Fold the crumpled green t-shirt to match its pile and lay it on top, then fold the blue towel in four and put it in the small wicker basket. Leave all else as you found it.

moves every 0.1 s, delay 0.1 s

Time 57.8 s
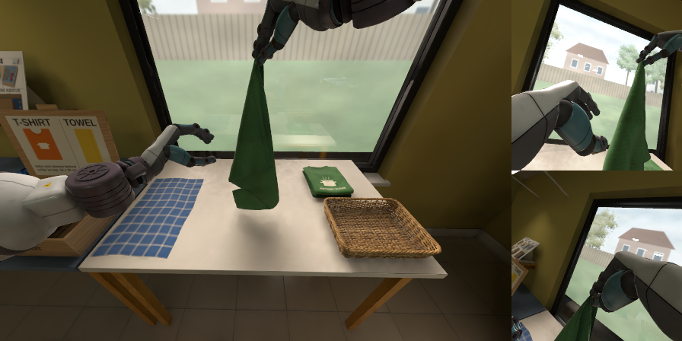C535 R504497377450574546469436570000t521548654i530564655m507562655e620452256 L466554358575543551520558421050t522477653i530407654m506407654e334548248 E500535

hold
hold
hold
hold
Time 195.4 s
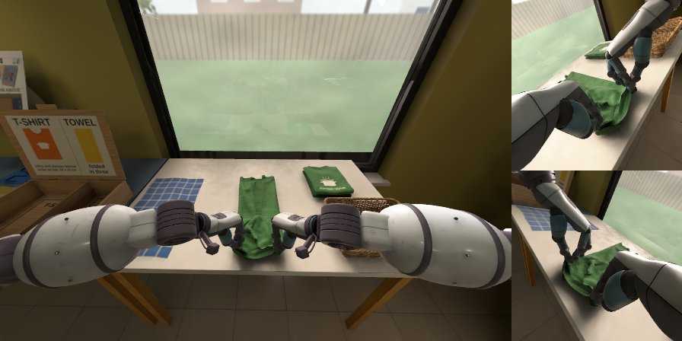C535 R519628327484599496452496587000t514554652i528557653m505572654e651568271 L483628329515599496449504414000t520440651i531430655m506417652e351575271 E500535

R500484504502500501500 L500485504501500499500t501507503i499502500m500497503
R500487503 L500488503501500499500t501504503i499506500m500500503
R500492502 L500493501t502505502i500506499m500502501
R500497501500500501500 L500497500t502504501m500505500
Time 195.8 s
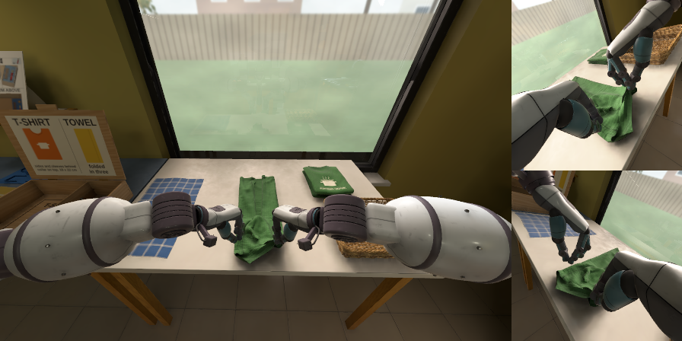C535 R519621329483599498452494587000t514554652i528557653m505572654e652565271 L483621330517599498449507414001t520446653i530432656m506417655e351572271 E500535

R500500500 Lm500506500
Li500503499
Lm500505500
Lm500506500
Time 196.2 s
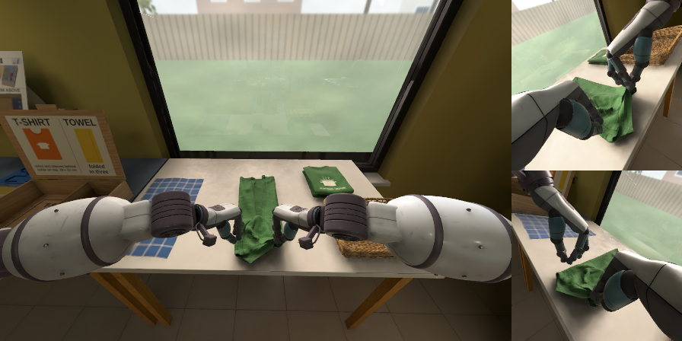C535 R519621329482598498452493587000t514554652i528557653m505572654e652565270 L483621330517599498449507414000t520449654i530434655m506422655e351572271 E500535

R500500500 L500500500
Lm500505500
Lm500506500
Lm500506500
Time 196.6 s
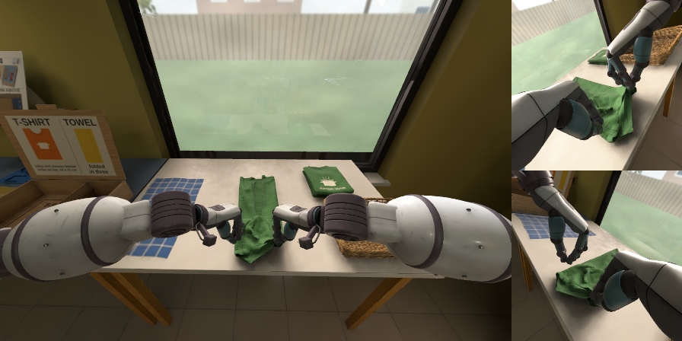C535 R519621329482598498452493587000t514554652i528557653m505572654e652565270 L483621330517599498449507414000t521449654i530434655m506429655e351572271 E500535

Lm500506500
Lt501496498i500504499m500501499
Lt501497499
hold
Lt501497499
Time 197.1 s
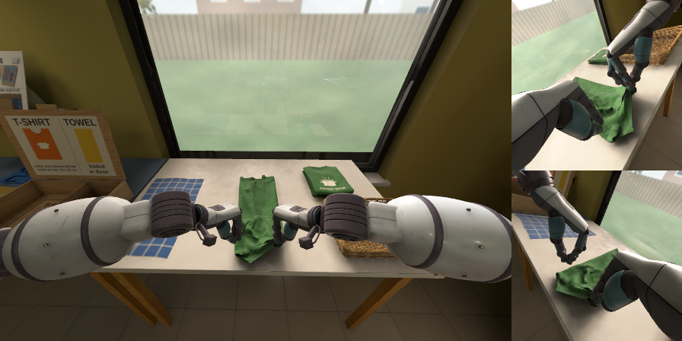C535 R519621329482598498452493587000t514554652i528557653m505572654e652565270 L483621330517599498449507414000t520448653i530434655m506433654e351572271 E500535

Lt501496499
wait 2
L500500499501502500500t501502500i500499500m500496501
L500500497502503501500t501514501i500487501m500486501
L501501496503505501500t501523500i500480500m500480500
L502502495503508502500t501521500i499478499m500485499
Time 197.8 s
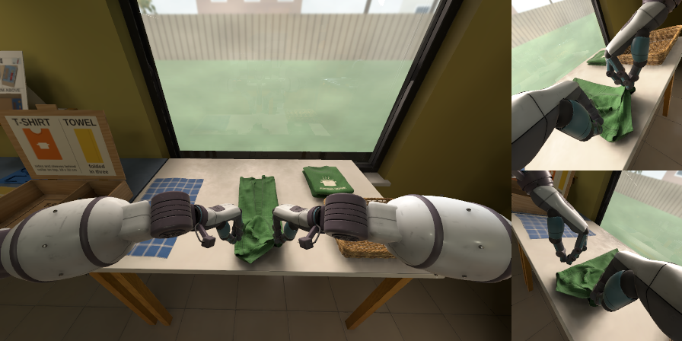C535 R519621329482598498452493587000t514554652i528557653m505572654e652565270 L483621330516599499447508416001t521451653i530432655m506428655e350572271 E500535

L502503494504509502500t500516499i499485499m500488500
L501503495504509502500
L501504496504509501500i500497500
L502505496504509501500
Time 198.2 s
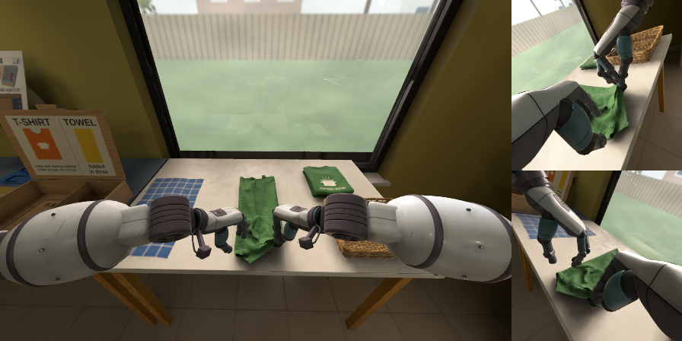C535 R519621329482598498452493587000t514554652i528557653m505572654e652565270 L483622327513599503437511423043t521473653i529410655m506410654e350572270 E500535

L502506496504509502500
L502506497504509502500
L502506499503507501500
L502506500502505501500
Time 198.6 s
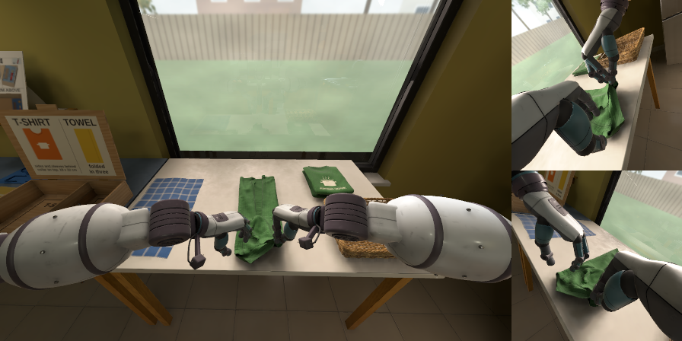C535 R519621329482598498452493587000t514554652i528557653m505572654e652565270 L484625326511599507426513434045t521475653i530409655m506409655e349572269 E500535

L502507500
L502509500
L503511500
L503512500
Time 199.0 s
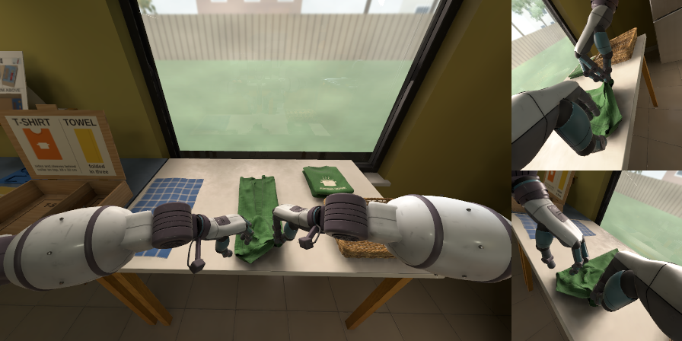C535 R519621329482598498452493587000t514554652i528557653m505572654e652565270 L485628326511599509423514437045t521475653i530409655m506409655e350573270 E500535

L503513501e503504502
L503513502
L503511502
L502510501
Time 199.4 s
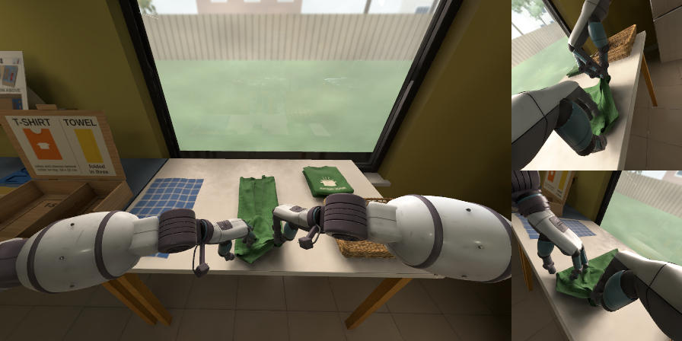C535 R519621329482598498452493587000t514554652i528557653m505572654e652565270 L487634327511599509423514437045t521475653i530409655m506409655e352576270 E500535

L501505500
L500503500
hold
Lt501501501
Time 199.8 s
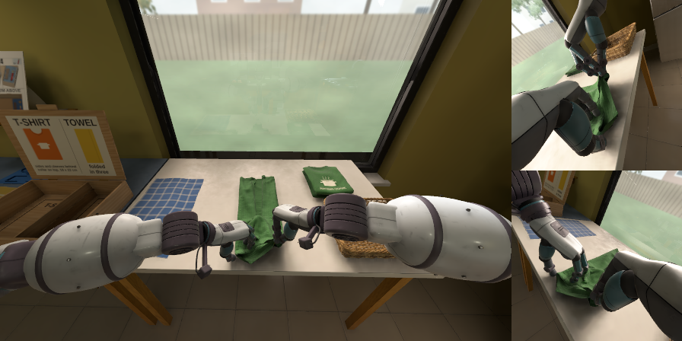C535 R519621329482598498452493587000t514554652i528557653m505572654e652565271 L487635327511599508423514437045t521475653i530409655m506409655e352577271 E500535

Lt501499501i500501500m500501500
Lt500495501i500505500m500505500
Lt500495500
Lt500494500i500505500m500505500
Lt500493500i500505500m500505500
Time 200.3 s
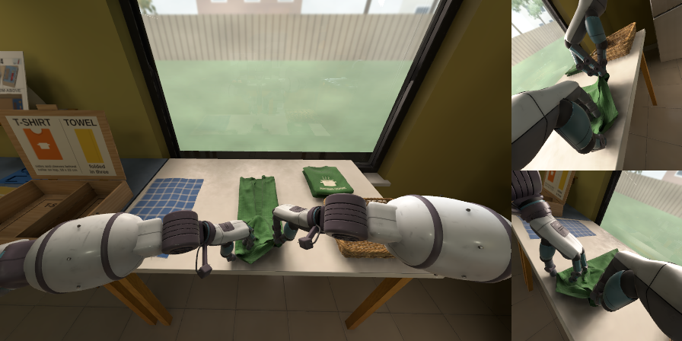C535 R519621329482598498452493587000t514554652i528557653m505572654e652565271 L487635327510599508423513437038t521472654i530414655m506414655e352577271 E500535

Li500505500m500505500
Lt500494500i500505500m500505500
Lt500494499i500505500m500505500
Lt500494499i500505500m500505500
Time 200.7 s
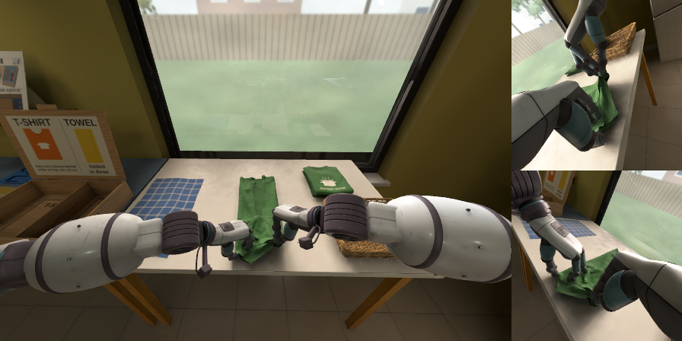C535 R519621329482598498452493587000t514554652i528557653m505572654e652565271 L487635327510599508423513437026t521466654i530420655m506420655e352577271 E500535

Lt500494500i500506500m500505500
Li500506500m500505500
Lt500496500i500506500m500505500
Lt500494500i500506500m500506500
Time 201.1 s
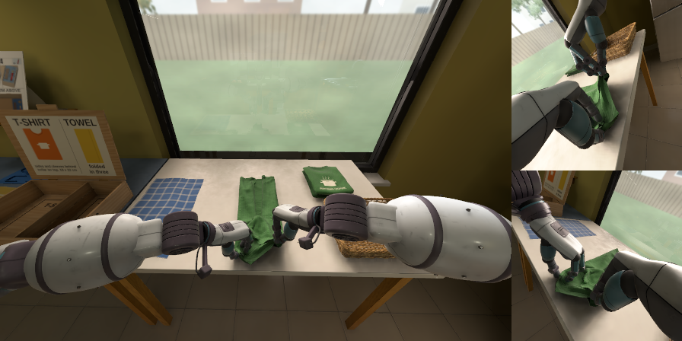C535 R519621329482598498452493587000t514554652i528557653m505572654e652565271 L487635327511599508423514437015t521461654i529427655m506426655e352577271 E500535

Lt500494500i500506500m500506500
Lt500494500i500507500m500506500
Lt500494500i500507500m500506500
Lt500494499i500508499m500506499
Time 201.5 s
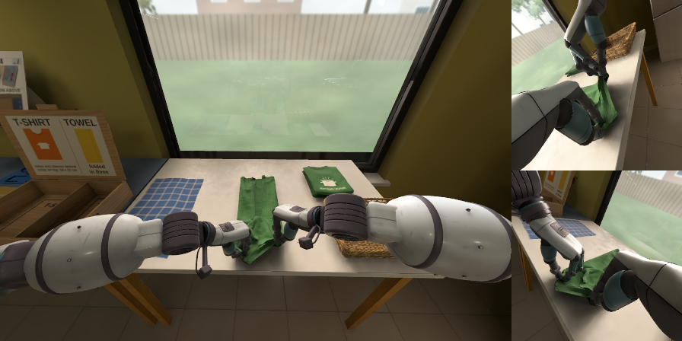C535 R519621329482598498452493587000t514554652i528557653m505572654e652565270 L487635327511599509423514437002t521456654i530433656m506432655e352577271 E500535

Lt500493499m500506499
Lt500494499i500506498m500506499
Lt501488497i500510497m500503499
Lt502478493i499517494m501506497
Lt504469488i498522491m501509495
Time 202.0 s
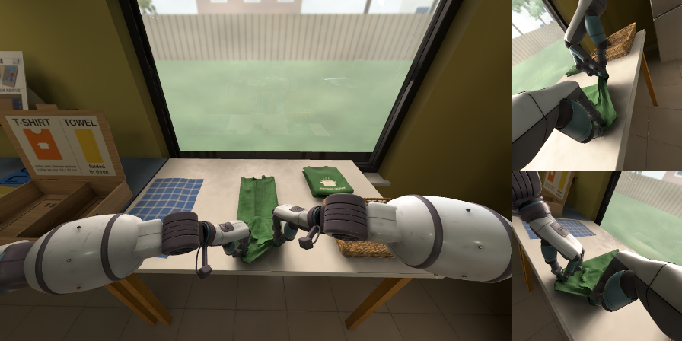C535 R519621329482598498452493587000t514554652i528557653m505572654e652565270 L487635327511599509423514437000t521455654i530435656m506436655e352577271 E500535

hold
Li497521491m500509495
Li494517492
hold
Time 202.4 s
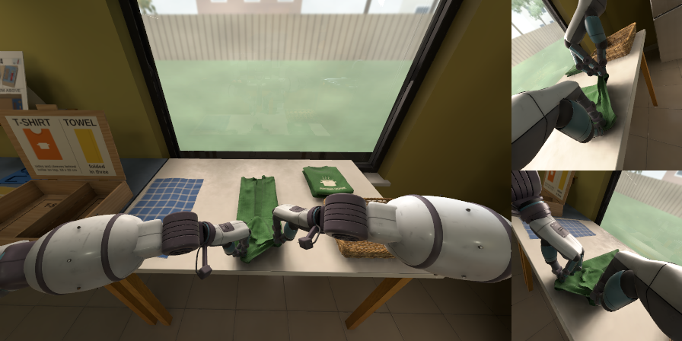C535 R519621329482598498452493587000t514554652i528557653m505572654e652565270 L487636327511599509423514437000t519453654i533439655m505437655e352577271 E500535

Li496518492
Li496519492
Lt506472489
hold
hold
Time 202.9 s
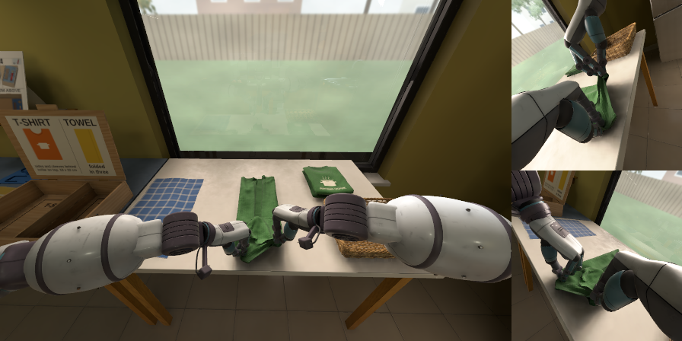C535 R519621329482598498452493587000t514554652i528557653m505572654e652565270 L487636327511599509423514437000t519453654i533439655m505437655e352577271 E500535

hold
R500499501 L499497501500499500500
R500497502501500500500 L497492503499498500500
R500496502501499499500 L496487505499496499500
R500495502501499499500 L496483506499495499500
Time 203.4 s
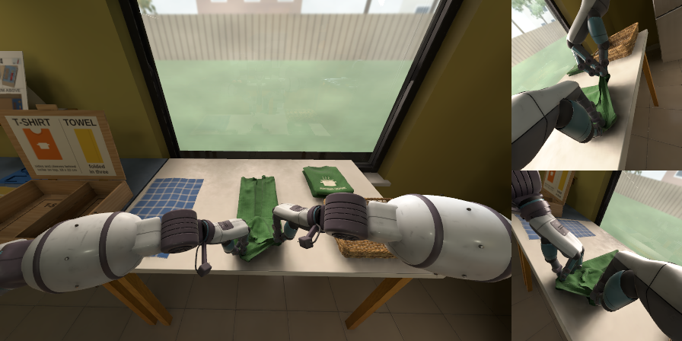C535 R519620329483598499452493587000t514554652i528557653m505572654e652565270 L486633328511599508425514435000t519453654i533439655m505437655e352576271 E500535

R500494503502499499500 L495480506499495499500
R500494503502499499500 L495480507499495499500
R500495503502499499500 L496480507499495499500
R500495504 L496481507498495499500
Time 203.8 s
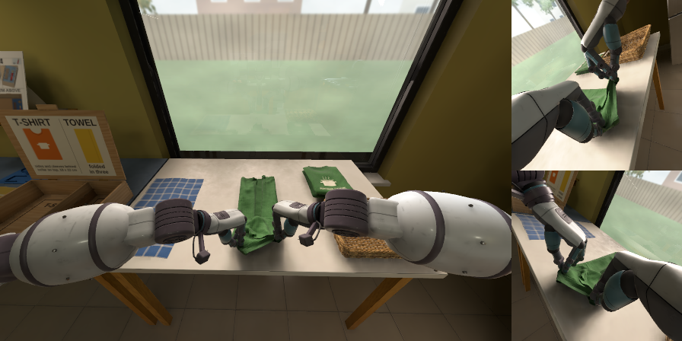C535 R519618331484599501450491586000t514554652i528557653m505572654e652564271 L484624331512599508431514429000t519453654i533439655m505437655e350573271 E500535

R500494504502499499500 L495481507498495499500e497489502
R500494503 L495481507499495498500e497489501
R500496502 L496484505500495499500
R500497501501500499500 L497489503
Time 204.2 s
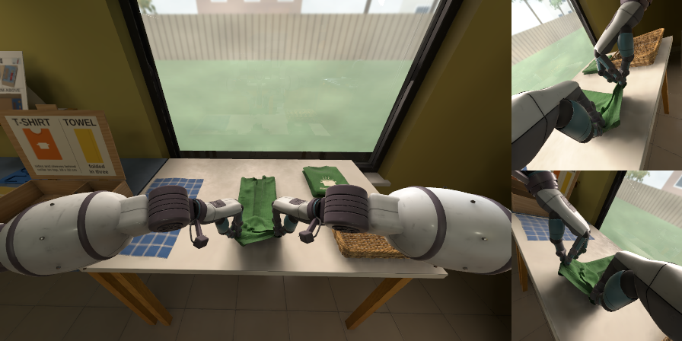C535 R519615332485599503449490585000t514554652i528557653m505572654e651563272 L482616334514599507437514424000t519453654i533439655m505437655e349569271 E500535

L499494502499499500500
L500499501499499500500
hold
hold
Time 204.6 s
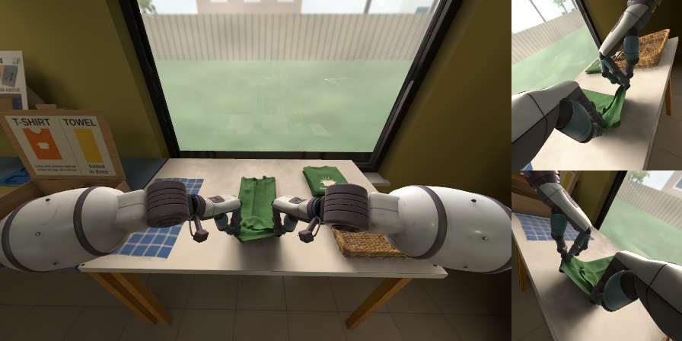C535 R519615332486599504449490585000t514554652i528557653m505572654e651563272 L482615334514599506438514423000t519453654i533439655m505437655e350568271 E500535

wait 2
R500495504 L500495504
R500490509 L500489509500499499500
R501484515501499501500 L500484514500497499500
R501480519 L499481518499497499500
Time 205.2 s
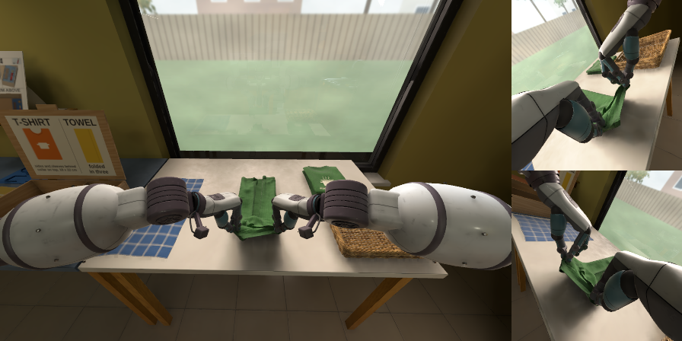C535 R519612335486599504449490585000t514554652i528557653m505572654e651561274 L482612337515599506439514422000t519453654i533439655m505437655e350567273 E500535

R501479521501500501500 L500479521499497499500
R501481522e497489508 L500480522499497499500
R501483523e496489509 L500482522500497499500
R501483523501500501500e495492508 L500484522500497500500
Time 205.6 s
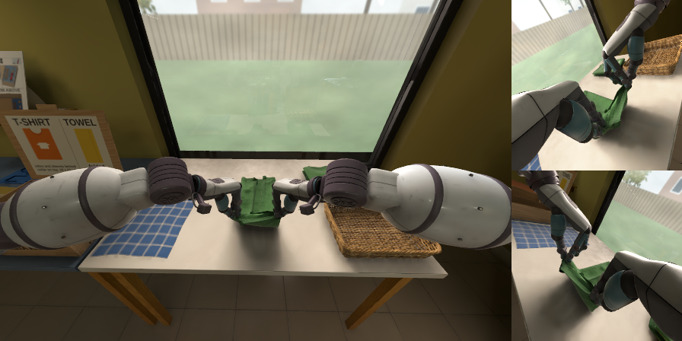C535 R520603344485599505448488585000t514554652i528557653m505572654e649557277 L482603346516599506443514419000t519453654i533439655m505437655e353564278 E500535

R500486523e495495508 L500486523500497500500
R500488524501500500500e495495509 L500488524500497500500
R500490525e492495511 L500490525499498500500
R500490527500501499500 L500490526
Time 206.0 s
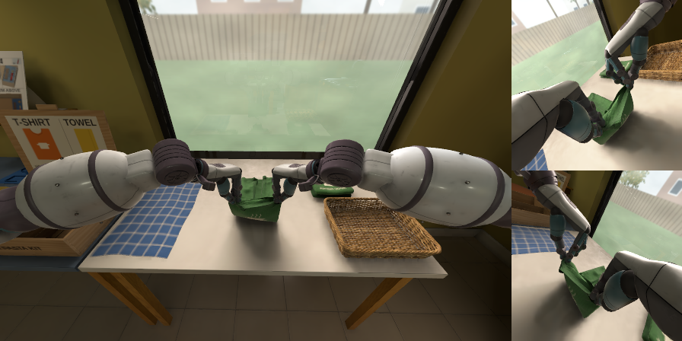C535 R520597354484599505448487585000t514554652i528557653m505572654e647554281 L482598356516599506446513417000t519453654i533439655m505437655e356562283 E500535

R500491528499501499500 L500491527499500501500e510492514
R500492528499500499500 L500492528499500501500
R500493528499500499500 L501492529499500501500
R501494529499500499500 L501494529498500501500
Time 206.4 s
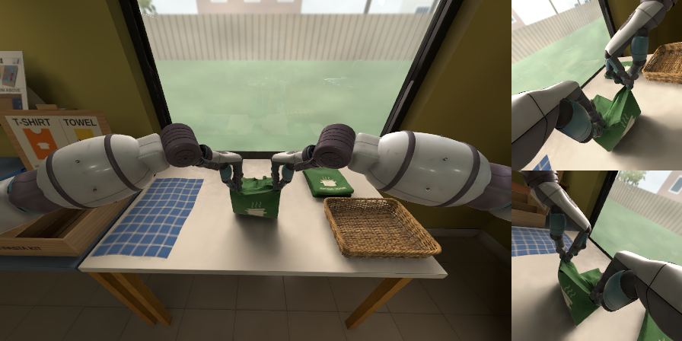C535 R520594365485599504448489585000t514554652i528557653m505572654e643553286 L482594366515599504446511416000t519453654i533439655m505437655e360560288 E500535

R500495529499500499500 L500495529
R500496529499500499500e486495515 L500496529499500501500
R499497528498501499500e486494515 L500498528499500502500
R500499528498501499500e485495515 L500499528498499502500
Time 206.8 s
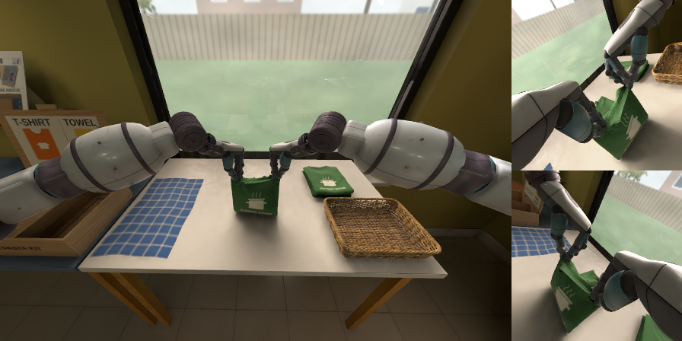C535 R520592377487599501448492585000t514554652i528557653m505572654e637552292 L482592379513599501446508416000t519453654i533439655m505437655e366559294 E500535

R500503528498501498500 L500502528497499502500
R500505529497501498500 L501505528497499502500e517496515
R500507529497501498500 L501508528497499502500e518496515
R500509529497501498500 L500509529498499502500e518498514
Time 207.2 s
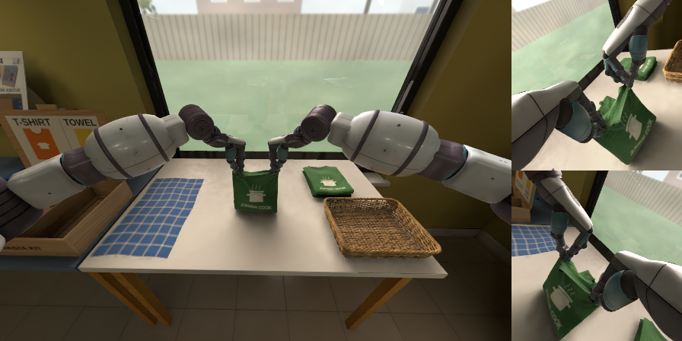C535 R520593391489599496449498586000t514554652i528557653m505572654e628550301 L482593392510599496447502415000t519453654i533439655m505437655e375557303 E500535

R500511528497501498500 L500511528498499502500
R500512527498501497500 L500512527497498502500
R499513526498501497500 L501513526497498503500
R500513526497502498500 L501514525497499503500
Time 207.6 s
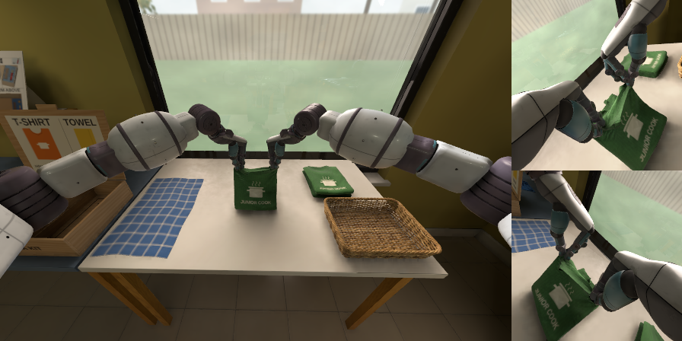C535 R520598403493599491450504587000t514554652i528557653m505572654e619552307 L482598404507599491448496415000t519453654i533439655m505437655e385558309 E500535

R501515525497502498500 L501515523497499502500
R500515523497501498500e479499513 L500515523498499502500
R499517521497501498500 L500517522498498502500
R500518522498502498500 L500519521497498502500
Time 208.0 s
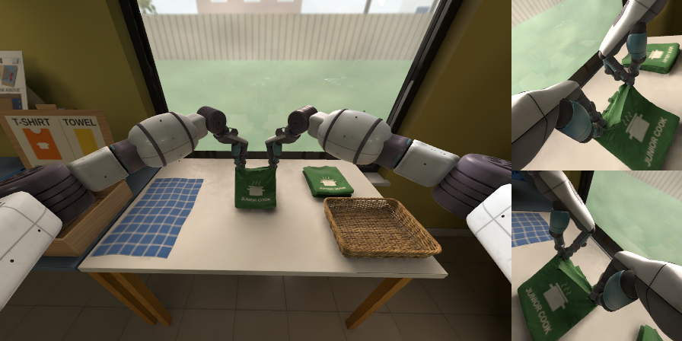C535 R520604413495599485452511587000t514554652i528557653m505572654e610552313 L483604414504599486450490414000t519453654i533439655m505437655e394559314 E500535

R500522521498502498500 L501522520497499503500e524501511
R500522520497502498500 L501522519497499503500e524500510
R500519515498501498500 L501518515498499502500
R500513510499501498500 L500513510499499501500
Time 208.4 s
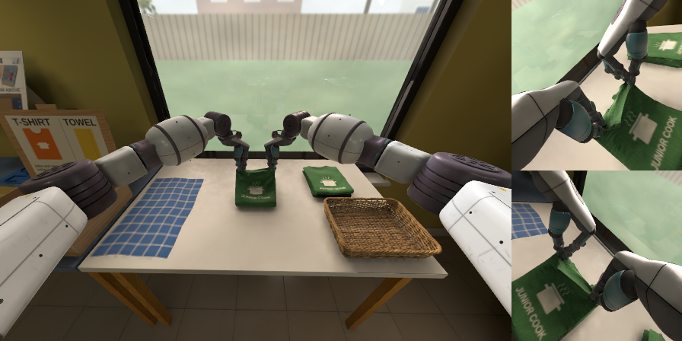C535 R520612420497598481454515588000t514554652i528557653m505572654e602555316 L483612422502598481451484414000t519453654i533439655m505437655e403560317 E500535

R500507504 L500506504500499501500
R500501501 L500501501
hold
hold
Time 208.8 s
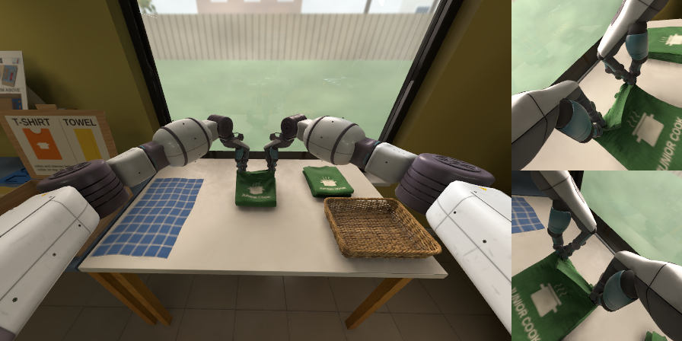C535 R520616423499598480455517588000t514554652i528557653m505572654e598556318 L483616425501598480453483414000t518453654i533439655m505437655e407561319 E500535

hold
hold
hold
hold
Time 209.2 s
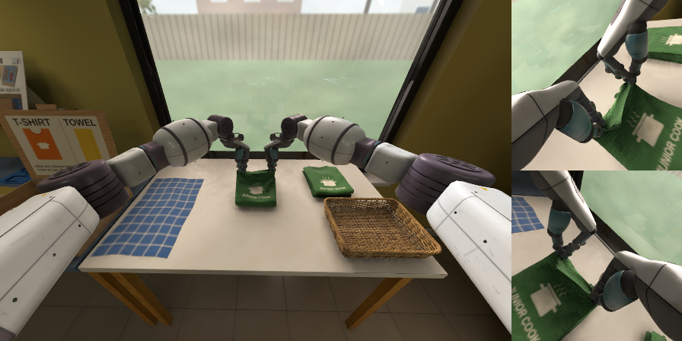C535 R520616423499598480456517588000t514554652i528557653m505572654e598556318 L483616425501598480453483414000t518453654i533439655m505437655e407561319 E500535

hold
R500503502498500499500 L500503502499500501500
R500508504497500498500 L500508504497499502500
R499513506496501497500 L500513506496499503500
R499517508495502497500 L500516507495498504500
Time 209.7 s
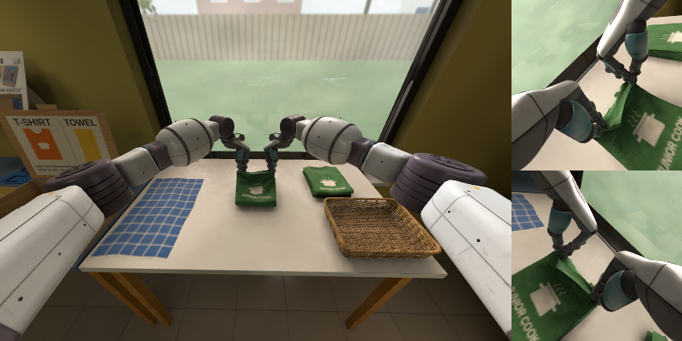C535 R520619425501597476457522587000t514554652i528556653m505572654e594557319 L483619426499597476454478414000t518453654i533439655m505437655e411561320 E500535

R499518508495502496500 L501517508495498504500
R499518508496502496500 L501517508496498504500
R499517507496502496500 L501517507496498504500
R500516507496502496500 L501517506497498504500
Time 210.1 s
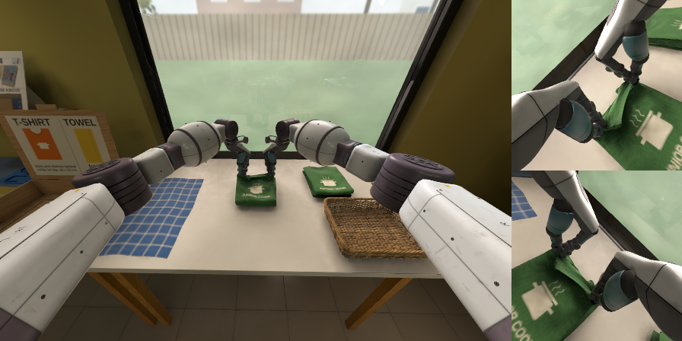C535 R520627427505595469460530587000t514554652i528556653m505572654e583558322 L483627429494595469458470414000t518453654i533439655m505437655e422562323 E500535

R500513506497502497500 L501514505498498503500
R500510504 L500510504498499502500
R500505501 L500505502
R500502500500500499500
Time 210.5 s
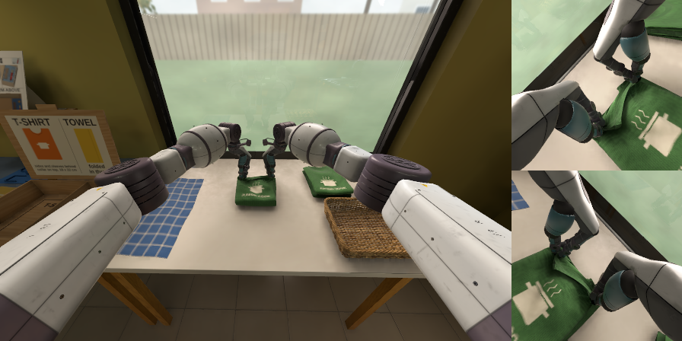C535 R520631429507594466463534586000t514554652i528556653m505572654e577560324 L483631430492594466460466415000t518453654i533439655m505437655e430562324 E500535

hold
hold
hold
hold
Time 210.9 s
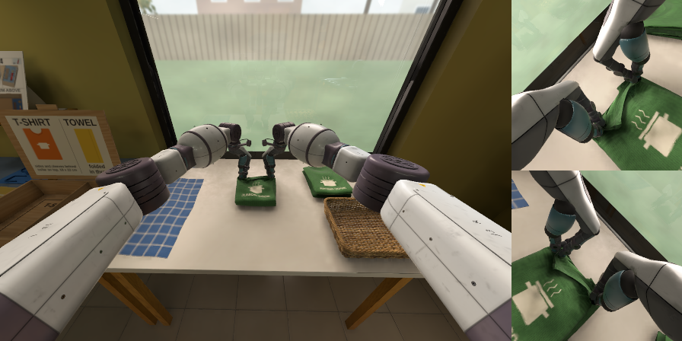C535 R520631429507594466463534586000t514554652i528556653m505572654e576560324 L483631430492594466460466415000t518453654i533439655m505437655e430562324 E500535

R501500501
R501500501 L500500501
hold
hold
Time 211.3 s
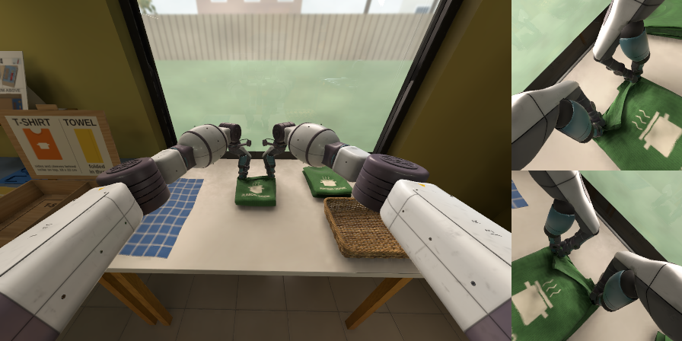C535 R520631429507594466463534586000t514554652i528556653m505572654e576560324 L483631431492594466460466415000t518453654i533439655m505437655e430562324 E500535

L500501500
hold
Rt510519492i501491496m501493497 Lt505475490i496514494m502506496
Rt508500499i501508502m500502499 L500500500t504493496i497499499m501494499
Rt506482501i501522503m500512500 Lt503512499i499481501m501485500
Rt506480502i501532502m500514501 Lt504520500i499476500m500481500
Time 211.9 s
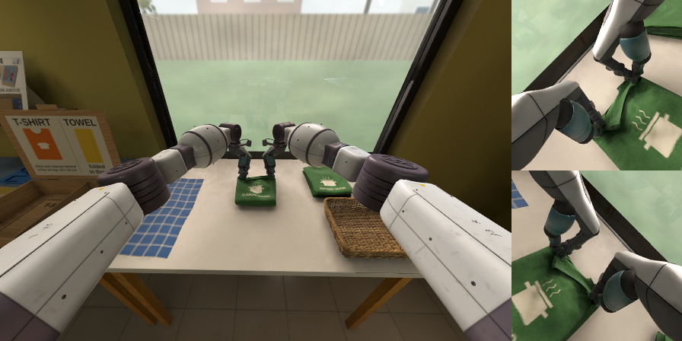C535 R520631429507594466463534586000t515552651i529561654m506575653e576560324 L483631431492594466460466415000t518453652i530434655m506430654e430562324 E500535

Rt506478503m500514501 Lt504523501i499477500m500484500
Rt502485501m500507500 Lt501513501i499486499m500488500
Rt501492500 Lt500504500i500495499
Li500499500
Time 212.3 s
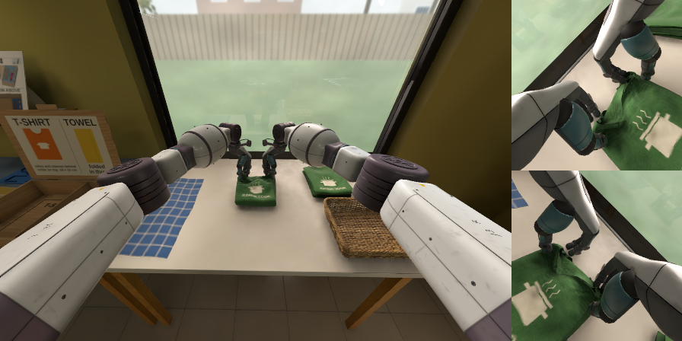C535 R520631429507594466463534586038t521530653i530588655m506589654e576560324 L483631431492594466460466415041t522474653i530412655m506413654e430562324 E500535

hold
Lt500499500
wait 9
R500500499
hold
hold
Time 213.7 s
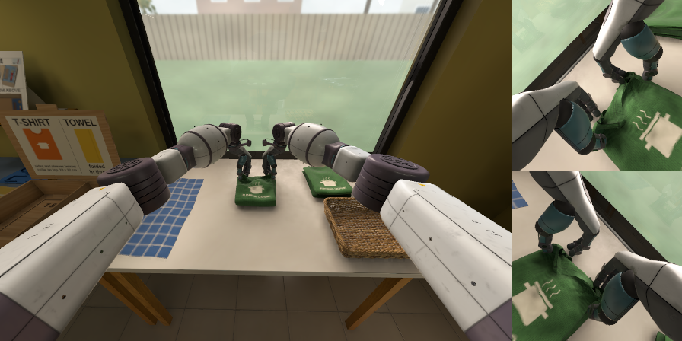C535 R520631429507594466463534586040t521528653i530588655m506589654e576560324 L483631431492594466460466415041t522472653i530411655m506411654e430562324 E500535

hold
hold
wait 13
R502493501503499501500t500498500i500501500m500501500 L499493501502500499500t500502500i500499500m500498500
R504486501506498502500t500495500i500505500m500504500e522494497 L498486502506500498500t500505500i500495500m500495500
